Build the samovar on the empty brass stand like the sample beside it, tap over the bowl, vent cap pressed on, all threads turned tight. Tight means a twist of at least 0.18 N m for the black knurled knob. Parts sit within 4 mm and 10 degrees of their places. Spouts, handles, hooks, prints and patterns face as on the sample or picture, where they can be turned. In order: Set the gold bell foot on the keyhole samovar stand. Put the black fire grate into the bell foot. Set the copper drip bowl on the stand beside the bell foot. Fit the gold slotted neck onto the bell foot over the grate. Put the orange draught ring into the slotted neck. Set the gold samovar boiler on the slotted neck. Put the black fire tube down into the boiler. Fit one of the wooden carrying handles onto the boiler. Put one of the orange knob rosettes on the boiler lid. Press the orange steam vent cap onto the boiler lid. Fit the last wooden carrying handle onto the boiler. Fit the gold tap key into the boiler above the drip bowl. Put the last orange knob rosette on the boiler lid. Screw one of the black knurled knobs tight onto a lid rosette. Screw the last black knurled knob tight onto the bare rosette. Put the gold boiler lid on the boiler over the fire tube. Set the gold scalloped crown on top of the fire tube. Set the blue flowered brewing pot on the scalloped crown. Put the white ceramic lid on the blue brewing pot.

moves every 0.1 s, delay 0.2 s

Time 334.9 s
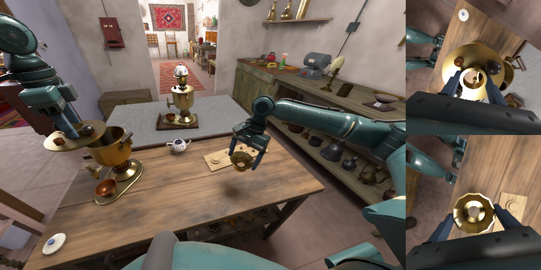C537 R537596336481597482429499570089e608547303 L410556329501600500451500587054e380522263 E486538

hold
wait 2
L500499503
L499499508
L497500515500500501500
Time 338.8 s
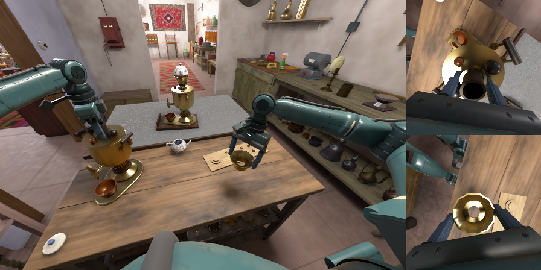C537 R537595336481597482429499570089e608547303 L405577353499600499451500587054e393531280 E486538

hold
hold
L500501499
R500499500 L500500499
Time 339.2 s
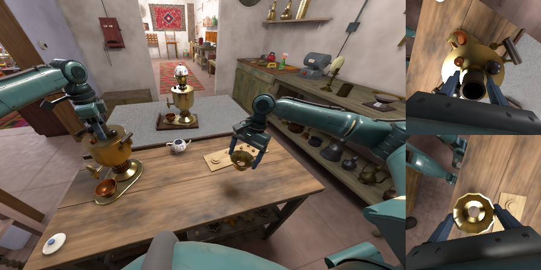C537 R537595336481597482429499570089e608547303 L405578353499600500451500587064e393531280 E486538

R499495500500501500500 L500495500
R498488499500502500500 L500489500
R496478498500503499500 L500483500
R495468498500504500500 L500479500
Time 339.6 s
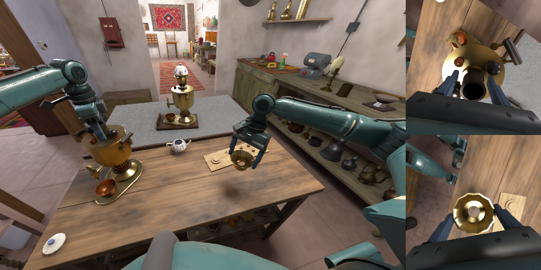C537 R536594336481597482429499571089e608547303 L405576353499600499451500587064e393530280 E486538

R493458497500506500500 L500477500e505486501
R492452497500507500500 L500476500
R492450496499507500500 L500476500
R492451496499507500500e491479507 L500477500
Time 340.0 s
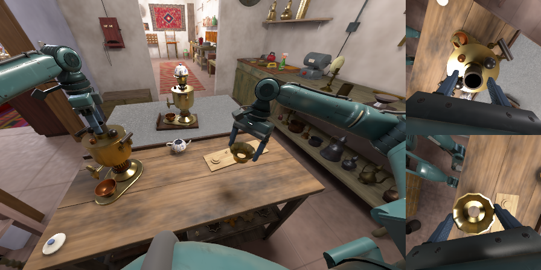C537 R534578335480597484435499576089e606541305 L405567353499600499451500587064e395525281 E486538

R493456497500506500500 L500481500
R494464498500505500500 L500486500
R496476499 L500494500
R497485499500502500500
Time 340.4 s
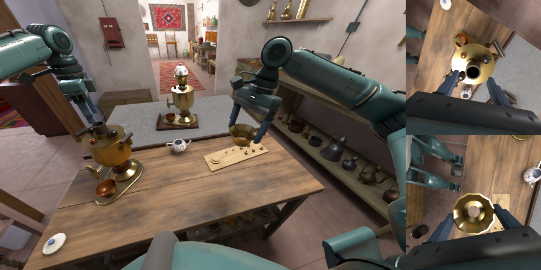C537 R531559333479597486443499582089e603534308 L406558353499600500451500587064e397521281 E486538

R498493499
hold
hold
hold
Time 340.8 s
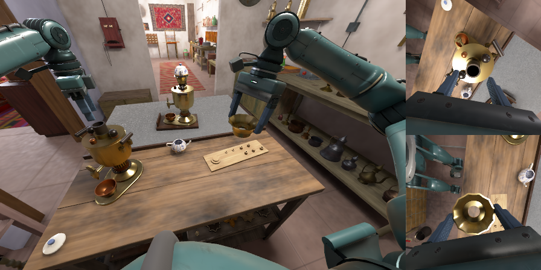C537 R530553333479597487445499584089e601532309 L406557353499600499451500587064e397521281 E486538

hold
B496502504
B487508514
B474515528
B462522541
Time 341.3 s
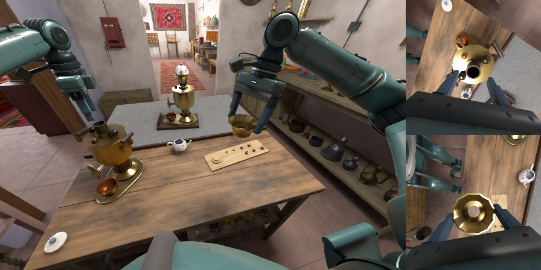C538 R530553332478597486445500584089e601532308 L405557353499600499451500587064e397521281 E486538

B455526550
B452527553
B453526551
B458523545
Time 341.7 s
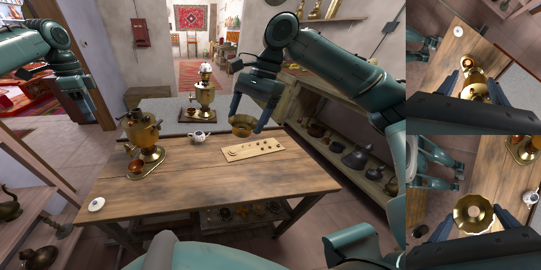C537 R530553333479597486445500583089e602532309 L405557353499600499451500587064e398521281 E486538

B468518535
B481511522
B495504509
B510503507
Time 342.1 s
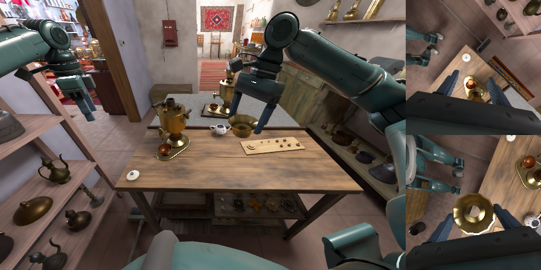C537 R530553333479597487445499584089e602532310 L406557353499600500451500587064e398521282 E486538

B524507516
B535513528
B544518536
B550522541
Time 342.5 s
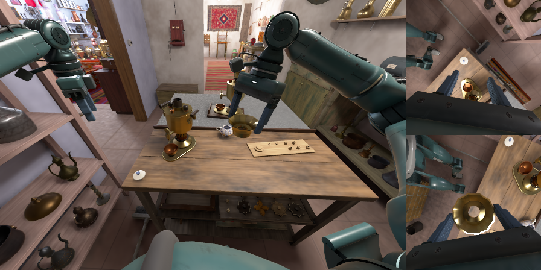C537 R530553333478597487445499584089e601532309 L405557353499600500451500587064e397521282 E486538

B554524544
B553523544
L499500500 B549521541
R501499499 B542518535
